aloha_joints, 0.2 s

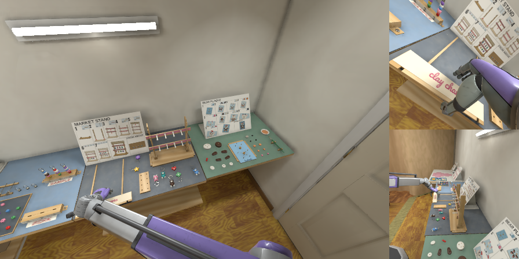R joints -69 77 199 -33 -55 62, 390 674 30, -1 0 -100, 93 37 -1, 74, tips 15 3 122, 21 92 122, 4 92 123, -13 92 120, -28 92 103. Torso joints 689. Base. Camera 54 176 877, 74 2 -67, 2 -100 0
[-1.208, 1.340, 0.199, -0.578, -0.958, 1.079, 0.80, 0.015, 0.003, 0.122, 0.021, 0.092, 0.122, 0.004, 0.092, 0.123, -0.013, 0.092, 0.120, -0.028, 0.092, 0.103, 0.689, 0.000, 0.000, 0.000]

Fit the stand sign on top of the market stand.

[-1.208, 1.323, 0.201, -0.585, -0.942, 1.091, 0.80, 0.015, 0.003, 0.122, 0.021, 0.092, 0.122, 0.004, 0.092, 0.123, -0.013, 0.093, 0.120, -0.028, 0.092, 0.103, 0.689, 0.000, 0.000, 0.000]
